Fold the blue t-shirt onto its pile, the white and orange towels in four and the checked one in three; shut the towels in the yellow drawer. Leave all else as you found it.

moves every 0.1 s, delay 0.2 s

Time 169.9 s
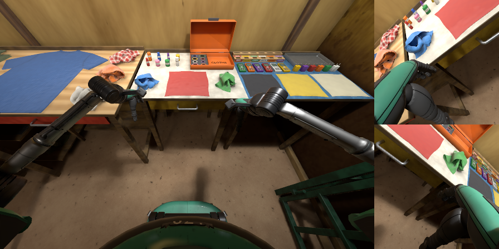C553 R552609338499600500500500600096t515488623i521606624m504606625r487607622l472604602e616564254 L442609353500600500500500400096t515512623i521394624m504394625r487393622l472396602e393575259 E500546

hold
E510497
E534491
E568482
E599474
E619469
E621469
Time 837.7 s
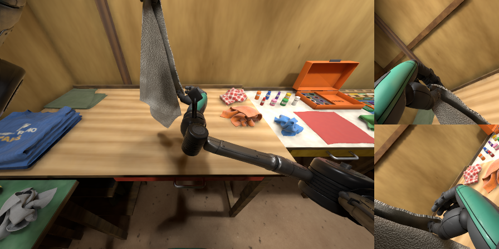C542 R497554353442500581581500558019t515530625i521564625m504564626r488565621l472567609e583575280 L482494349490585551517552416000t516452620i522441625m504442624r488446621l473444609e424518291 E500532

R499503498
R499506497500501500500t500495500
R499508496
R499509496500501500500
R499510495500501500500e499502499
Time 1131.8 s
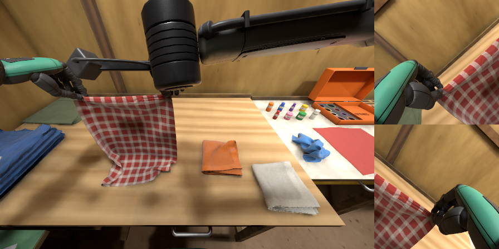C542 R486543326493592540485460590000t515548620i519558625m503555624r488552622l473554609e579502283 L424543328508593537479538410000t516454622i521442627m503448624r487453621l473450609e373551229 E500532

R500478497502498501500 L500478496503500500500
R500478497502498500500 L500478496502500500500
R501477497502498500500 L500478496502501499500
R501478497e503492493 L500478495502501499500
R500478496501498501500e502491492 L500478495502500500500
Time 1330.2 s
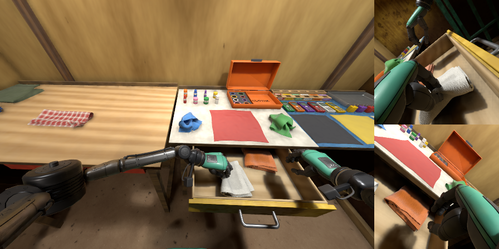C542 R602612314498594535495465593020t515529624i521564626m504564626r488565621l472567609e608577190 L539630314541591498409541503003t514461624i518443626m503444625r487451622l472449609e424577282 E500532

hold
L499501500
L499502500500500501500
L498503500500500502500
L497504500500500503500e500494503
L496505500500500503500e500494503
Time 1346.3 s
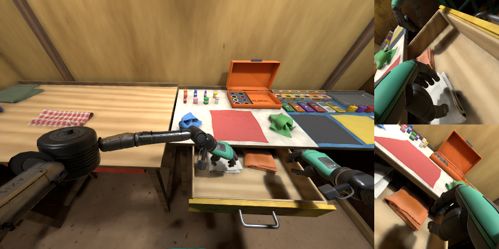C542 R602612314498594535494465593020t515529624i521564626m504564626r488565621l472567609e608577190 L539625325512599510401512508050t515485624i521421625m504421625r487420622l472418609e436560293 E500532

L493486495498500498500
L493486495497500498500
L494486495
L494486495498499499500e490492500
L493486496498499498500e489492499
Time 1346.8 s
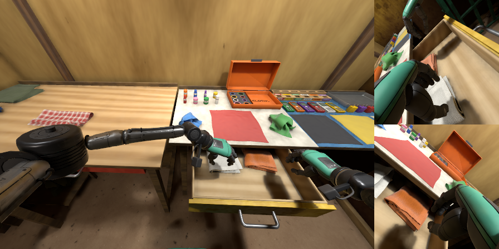C542 R602612314498594535494465593020t515529624i521564626m504564626r488565621l472567609e608577190 L536618322516599506401516506050t515485624i521421625m504421625r487420622l472418609e429558292 E500532

L492486496498499498500
L492486496498499498500
L492486496498499498500
L492486498498500498500
L491487498498500499500
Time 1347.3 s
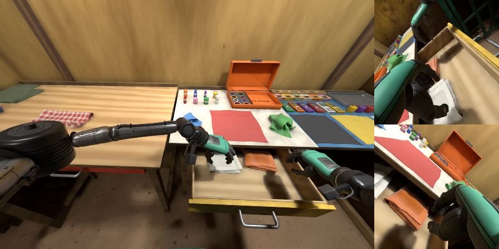C542 R602612314498594535494465593020t515529624i521564626m504564626r488565621l472567609e608577190 L532611320519598503402519504050t515485624i521421625m504421625r487420622l472418609e423555291 E500532

L491487498499500499500
L491487498499500499500
L490487498499500499500
L490487499499499498500
L490487500
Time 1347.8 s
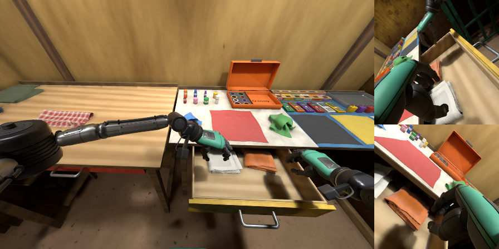C542 R602612314498594535494465593020t515529624i521564626m504564626r488565621l472567609e608577190 L528604318522598501402522503050t515485624i521421625m504421625r487420622l472418609e417553290 E500532

L490489500499500499500
L492490499499500499500
L494493499
L496495499
L498498500499500500500
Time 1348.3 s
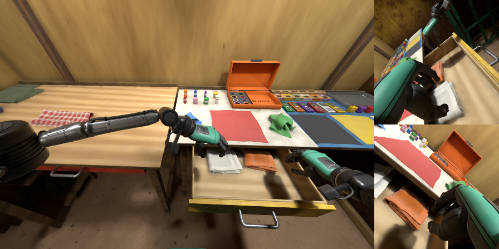C542 R602612314498594535494465593020t515529624i521564626m504564626r488565621l472567609e608577190 L523598318524597500403524502050t515485624i521421625m504421625r487420622l472418609e412552287 E500532

hold
hold
hold
L497497500e497496499
L492495501500500499500e493495498
L486492502e488496494
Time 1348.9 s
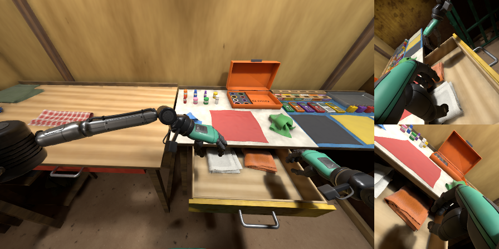C542 R602612314498594535494465593020t515529624i521564626m504564626r488565621l472567609e608577190 L522597318524597499403524502050t515485624i521421625m504421625r487420622l472418609e411551287 E500532

L481490502
L477487503500500499500
L475487503
L474486504500500499500
L474486504
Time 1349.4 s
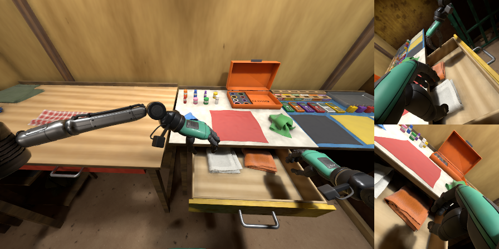C542 R602612314498594535495465593020t515529624i521564626m504564626r488565621l472567609e608577190 L514592319526597499403526502050t515485624i521421625m504421625r487420622l472418609e404550283 E500532

L473486503500500499500
L473486504
L474486504e486493488
L474486504499500499500e486492488
L474486504
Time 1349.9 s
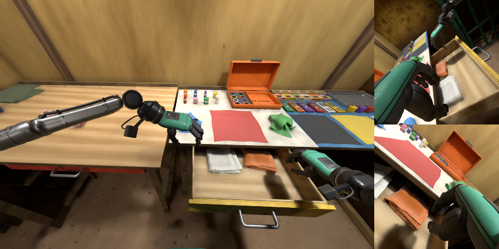C542 R602612314498594535495465593020t515529624i521564626m504564626r488565621l472567609e608577190 L500585321528596500404528502050t515485624i521421625m504421625r487420622l472418609e395548276 E500532

L473488504500500499500t500503500i500498500m500498500r500498500l500497500
L473489504
L473492504i500498500m500498500
L472494505
L471496505
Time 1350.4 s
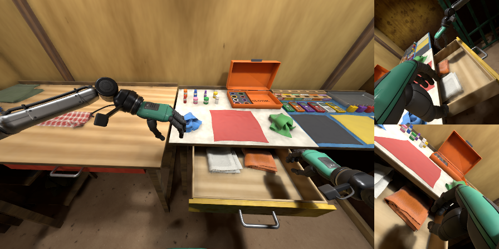C542 R602612314498594535494465593020t515529624i521564626m504564626r488565621l472567609e608577190 L485578323529596500404529502053t515487624i521419625m504419625r487419622l472416609e388545269 E500532

L471498505499499500500
L471499505
L471498505500499500500e492496488
L470498505e493495489
L470498505e494497490
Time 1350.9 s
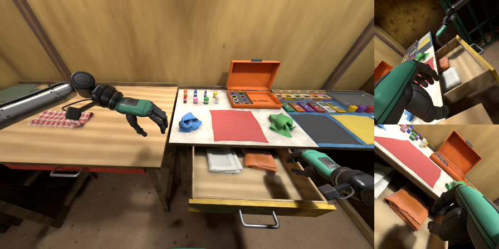C542 R602612314498594535494465593020t515529624i521564626m504564626r488565621l472567609e608577190 L470576326530595499405530501055t515488624i521419625m504419625r487418622l472415609e383545263 E500532

L471499505500499500500e495498492
L471499506
L471498506
L471498505499499501500
L471499505
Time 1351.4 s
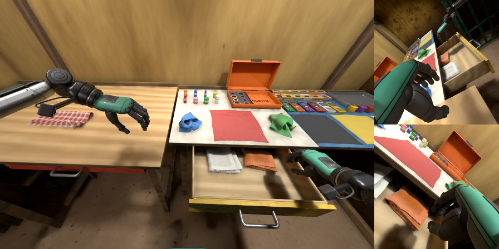C542 R602612314498594535494465593020t515529624i521564626m504564626r488565621l472567609e608577190 L454575329530595501405530499055t515488624i521419625m504419625r487418622l472415609e380543257 E500532

L471499505500499500500
L471498505
L473498504
L476499504
L483500503
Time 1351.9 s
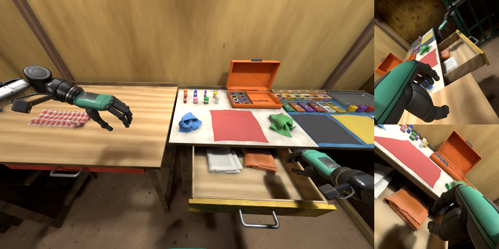C542 R602612314498594535494465593020t515529624i521564626m504564626r488565621l472567609e608577190 L438574332530595501405530498055t515488624i521419625m504419625r487418622l472415609e379543255 E500532

L490500502500499501500
L495499501
hold
hold
hold
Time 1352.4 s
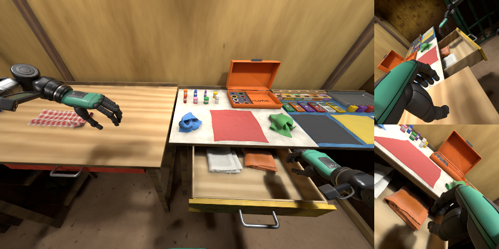C542 R602612314498594535494465593020t515529624i521564626m504564626r488565621l472567609e608577190 L430574333529596501404529497055t515488624i521419625m504419625r487418622l472415609e378543254 E500532

hold
hold
L501500500
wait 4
R498500501500499501500
R493500504500498502500
R488500507501497503500e500505507
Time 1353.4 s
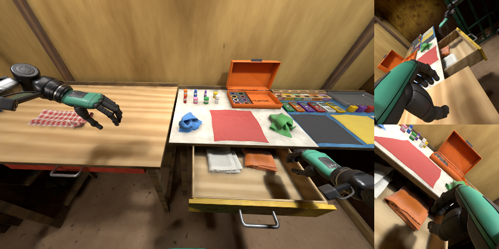C542 R602612314498594535494465593020t515529624i521564626m504564626r488565621l472567609e608577190 L430574333529596501404529497055t515488624i521419625m504419625r487418622l472415609e378543254 E500532

R484500510501497504500e498509510
R479499513501495505500e499511514
R474498515501494506500e500512518
R469497517501492506500e499513521
R464494518501490507500e499513524
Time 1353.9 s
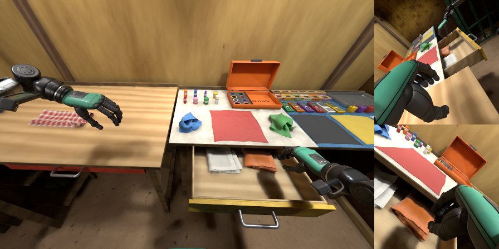C542 R594612318490593536491463593020t515529624i521564626m504564626r488565621l472567609e608580195 L430574333529596501404529497055t515488624i521419625m504419625r487418622l472415609e379543255 E500532

R459492519501489507500e499512527
R456490520502488507500e499512530
R453486520502486507500e499510533
R450484518502485506500e499508536
R448481516503484505500e499506538
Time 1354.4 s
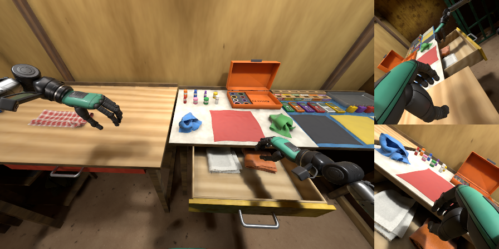C542 R573609328473590535479459589020t515529624i521564626m504564626r488565621l472567609e608587209 L430574333529596501404529497055t515488624i521419625m504419625r487418622l472415609e379543255 E500532

R448480513503483504500e499503539
R449478511503482502500e498499540
R450477508503481501500e498495541 L500499500
R452477504503481500500e499492541
R456478501503481499500e499489539
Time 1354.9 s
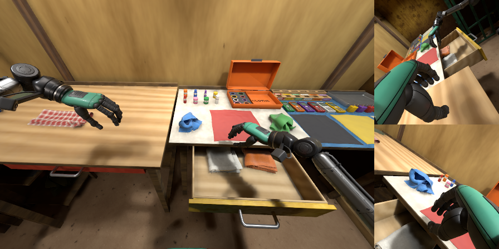C542 R545599336457586527456454577020t515529624i521564626m504564626r488565621l472567609e607589229 L430574333529596501404529497055t515488624i521419625m504419625r487418622l472415609e379543254 E500532

R461478500503482498500e499486538
R465480498503483496500e499482535
R470482496503484495500e499480533
R475483495503485495500e499479530
R479487495502486494500e499478527
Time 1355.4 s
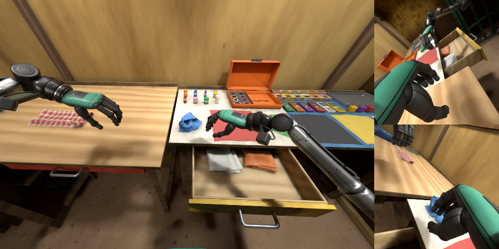C542 R522587336453587515431453555020t515529624i521564626m504564626r488565621l472567609e607582250 L430574333529596501404529497055t515488624i521419625m504419625r487418622l472415609e379543254 E500532

R484488496502488494500e500477524
R488489496502489494500e500477520
R491491496502490494500e500478517
R494491497502492494500e500479515
R497493498501494494500e500482512
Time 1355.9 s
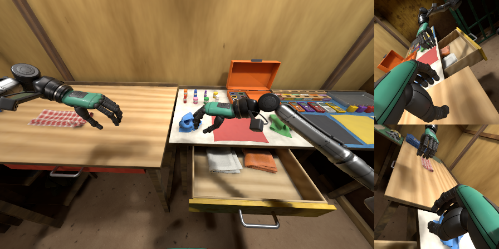C542 R512581333460591508415460534020t515529624i521564626m504564626r488565621l472567609e606570264 L430574333529596501404529497055t515488624i521419625m504419625r487418622l472415609e379543254 E500532

R498494498501495495500e500484509
R499494499501496496500e500486507
R500496499501496497500e500489505
Re500492504
R500498500500499499500
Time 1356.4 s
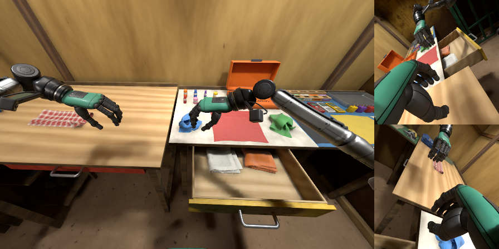C542 R510578332469595506408469523020t515529624i521564626m504564626r488565621l472567609e606561270 L430574333529596501404529497055t515488624i521419625m504419625r487418622l472415609e379543254 E500532

hold
hold
hold
B500501500
B501505500
B504512500
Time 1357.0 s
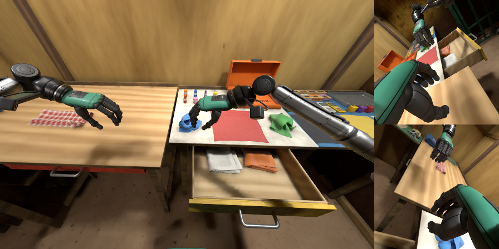C542 R510577332471596506407470520020t515529624i521564626m504564626r488565621l472567609e606558271 L430574333529596501404529497055t515488624i521419625m504419625r487418622l472415609e379543254 E500532

B506520499
B508528499
B510535499
B512541499
B513546499
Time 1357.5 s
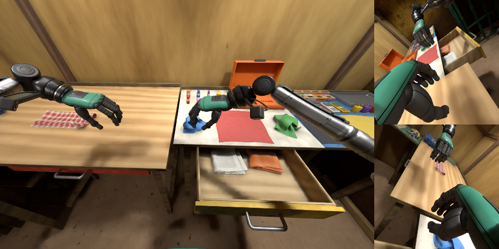C542 R510577332471595506407470520020t515529624i521564626m504564626r488565621l472567609e606559271 L430574333529596501404529497055t515488624i521419625m504419625r487418622l472415609e378543254 E500532

B515551499
B516556499
B517561499
B518564498
B520567498
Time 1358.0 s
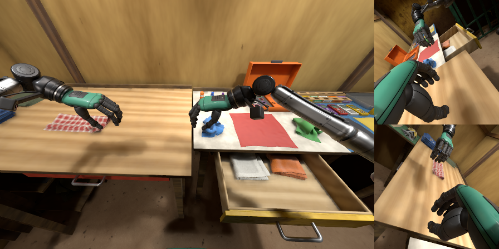C542 R510577332471595506407470520020t515529624i521564626m504564626r488565621l472567609e606558271 L430574333529596501404529497055t515488624i521419625m504419625r487418622l472415609e378543255 E500532

B520568499
B520569499
B520570498
B520570498
B519568499
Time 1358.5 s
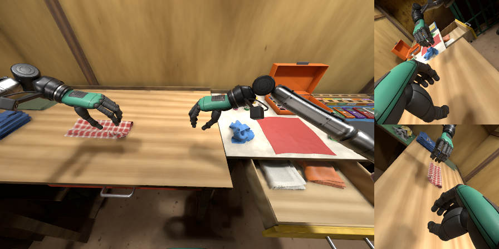C542 R510577332471596506407470520020t515529624i521564626m504564626r488565621l472567609e606558271 L430574333529596501404529497055t515488624i521419625m504419625r487418622l472415609e379543254 E500532

B519565499
B518563498
B517559498
B516555499
B514549499
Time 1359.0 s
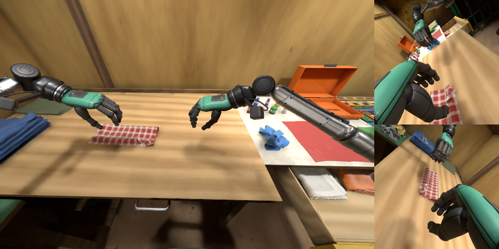C542 R510577332471596506407470520020t515529624i521564626m504564626r488565621l472567609e607558271 L430574333529596501404529497055t515488624i521419625m504419625r487418622l472415609e379543254 E500532

B513544499
B511538499
B509532499
B507525499
B505517500
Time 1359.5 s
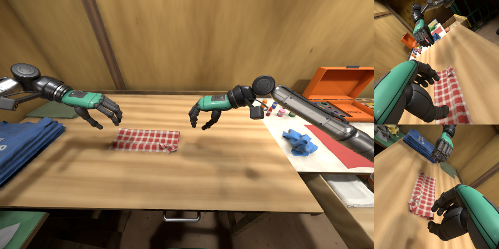C542 R511577332471596506407471520020t515529624i521564626m504564626r488565621l472567609e607558271 L430574333529596501404529497055t515488624i521419625m504419625r487418622l472415609e379543254 E500532

B503510500
L503499499500500500500
hold
hold
L500499500
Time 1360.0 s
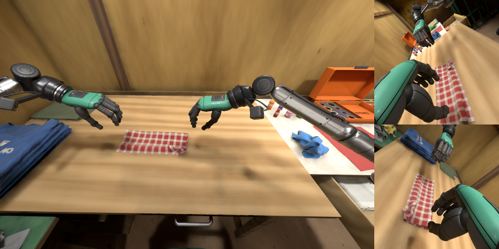C542 R511577332471596506407471520020t515529624i521564626m504564626r488565621l472567609e607558271 L430574333530596501405530497055t515488624i521419625m504419625r487418622l472415609e379543254 E500532

hold
hold
hold
hold
R499500499t500496500i500504500m500504500r500504500l500504500 L501501500500498501500t500495500i500504500m500504500r500505500l500504500
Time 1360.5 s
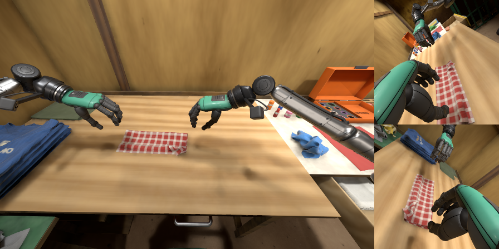C542 R510577332471596506407470520020t515529624i521564626m504564626r488565621l472567609e607558271 L430574333529596501405529497055t515488624i521419625m504419625r487418622l472415609e379543254 E500532

R496502499500500501500t500491500i500510500m500510500r500510500l500510500 L501502502500496501500t500494500i500505500m500505500l500510500
R492504498t500488500i500512500m500512500r500511500l500512500 L502504503499493502500i500505500m500505500r500505500
R490505497501500502500r500509500 L503506504499490503500t500496500i500505500m500505500r500506500l500504500
R488506497501499502500 L504507505499488503500t500496500i500505500m500505500l500502500
R488507497500499502500 L504508506499486503500
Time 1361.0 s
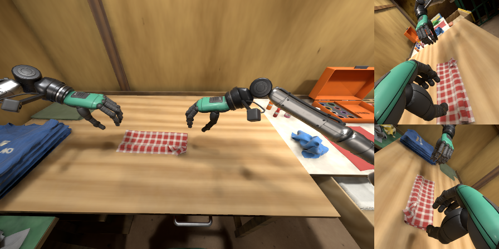C542 R508578332470595506407469520039t515520624i521574626m504574626r488574621l472577610e606559271 L431575334527596502404527489044t515483624i521424625m504423625r487423622l472424609e378543254 E500532

R487508497500500502500 L504508507499486504500t500499500i500501500m501500500
R486508496501500502500 L504508506499486504500t500494499i500503499m500502499
R486507496501499503500 L504508506499486504500t500499500i500501500m500501500
R487507497 L505508506499486503500t500497500i500502500
R487508497500500502500 L505508507499486503500t501492499i500505500m500502500
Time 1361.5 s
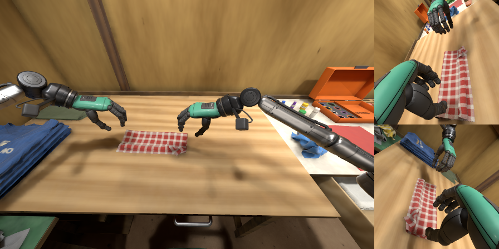C542 R501582330466594507408465519045t515517624i521576626m504577626r488577621l472579609e603562272 L433580338519598506409520465035t515478624i521429625m504428625r487428622l472426609e377543250 E500532

R487508496501500503500 L504509507499486504500t500501500i500499500m500500501
R487508496 L504509506499486504500m500499500
R487508496501499502500t500498500i500503500m500502500r500502500l500502500 L505509506499486504500t499501501i500500501m500502500r500504500l500503500
R488509497500499503500m500503500r500503500l500503500 L505510506498486504500t500497500i500502500m500501500l500504500
R489511497500500503500 L504511506498486504500t501487498i500508499m500504499
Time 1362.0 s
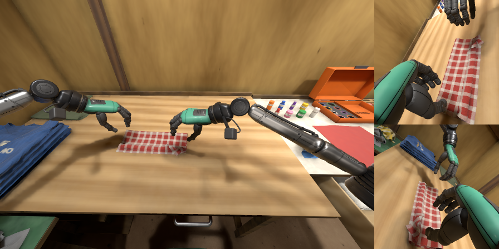C542 R494586328462592508410461518045t515517624i521576626m504577626r488577621l472579609e601566273 L435585342511599507420513441033t515477624i521429625m504428625r487428622l472426609e376542249 E500532

R489512497501500503500r500501500 L504512506498486503500t500499500i500502500m500501500
R489513496501500503500 L505514506497486503500t500492498i500505499m500503499
R489514496501500503500 L505515505496487503500t499506501i500497500m500500501e504499510
R490515497501500503500e497507498 L504515505496487503500i500498500
R491514497500500503500 L503513505497487503500
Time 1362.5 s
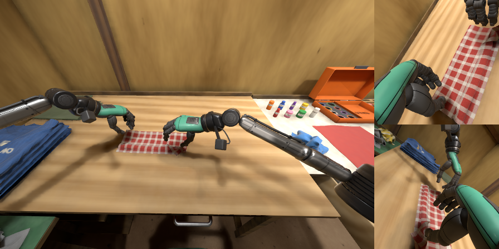C542 R487592327457590508412456517050t514515624i521579626m504579626r488580621l472582609e598571273 L437592345504600504437505422020t515469623i521435625m504432625r487432622l472429609e377543252 E500532

R492512497500500502500 L503512505497488503500
R494509497501500502500 L503510503498492502500
R497505498 L501506502499495501500
R498502499
L500500500
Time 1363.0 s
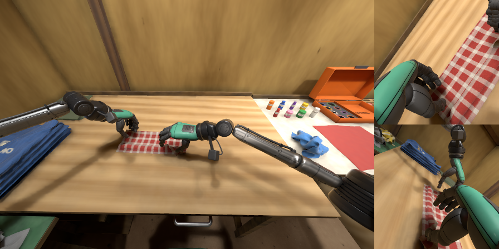C542 R483599325453588509414452517050t514515624i521579626m504579626r488580621l472582609e596574272 L438598347499600499454498411028t515475624i521432625m504431626r487432622l472429609e380544256 E500532

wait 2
R501500500 L500500500
R501501500 L500502500
R500503500 L500504500
R500504500 L500505500499500500500
R500504499 L500505500
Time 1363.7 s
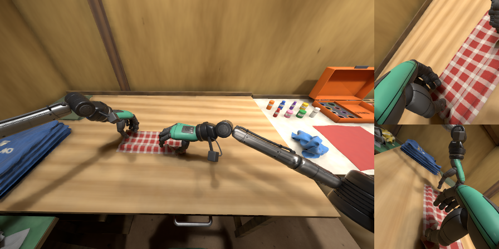C542 R483599325453588509414452516050t514515624i521579626m504579626r488580621l472582609e595575271 L438599347499600498455498411028t515475624i521432625m504431626r487432622l472429609e380544257 E500532

R500504499 L500506500
R500505499 L500507500
R500506500 L499507500
R500505500 L499506501
R500505499 L499506501
